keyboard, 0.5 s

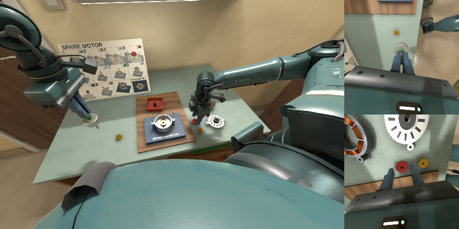R 120 450 355, 1 100 1, 22 1 -98, 42. L -263 259 229, 0 100 0, 0 0 -100, 7. Base. Head -29 50. Camera 483, 0 76 64, 100 0 0

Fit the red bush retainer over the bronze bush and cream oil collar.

R> a1 f18 s1 L> x7
